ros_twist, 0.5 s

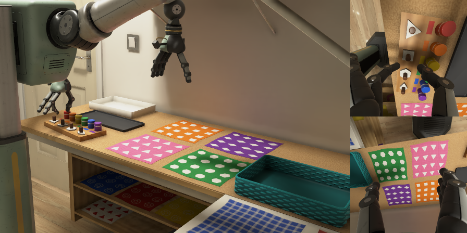R 379 -363 1111, 0 1 -100, 1 100 1, 126, tips 0 -75 145, 23 74 147, 0 74 147, -23 74 147. L 307 222 881, 0 0 -100, 100 -2 0, 37, tips 0 28 145, 23 -102 129, 0 -27 147, -23 -103 129. Base. Camera -724 -1275 1373, 75 60 -28, 64 -77 3

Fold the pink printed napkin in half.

right_twist: {linear: {x: 0.000, y: 0.000, z: 0.000}, angular: {x: 0.00, y: 0.00, z: 0.00}}
right_gripper: {position: 0.126}
right_thumb: {thumb_x: 0.000, thumb_y: 0.000, thumb_z: 0.000}
right_index: {index_x: 0.000, index_y: 0.000, index_z: 0.000}
right_middle: {middle_x: 0.000, middle_y: 0.000, middle_z: 0.000}
right_ring: {ring_x: 0.000, ring_y: 0.000, ring_z: 0.000}
left_twist: {linear: {x: 0.000, y: 0.000, z: 0.015}, angular: {x: 0.00, y: 0.00, z: 0.00}}
left_gripper: {position: 0.041}
left_thumb: {thumb_x: 0.000, thumb_y: 0.006, thumb_z: 0.002}
left_index: {index_x: 0.000, index_y: 0.004, index_z: 0.003}
left_middle: {middle_x: 0.000, middle_y: -0.006, middle_z: 0.001}
left_ring: {ring_x: 0.000, ring_y: 0.004, ring_z: 0.003}
cmd_vel: {linear: {x: 0.000, y: 0.000}, angular: {z: 0.000}}
